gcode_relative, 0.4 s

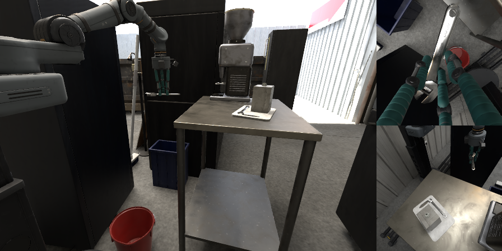R 704 -147 953, 7 -1 -100, -10 -100 0, 33. Base. Camera -260 -552 1101, 92 24 -32, 25 -97 0

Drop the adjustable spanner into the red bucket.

G91 G1 X0.3 Y0.2 Z-34.7 A0.0 B0.0 C0.0 S0.0
M100 (base) 0.0 0.4 0.0
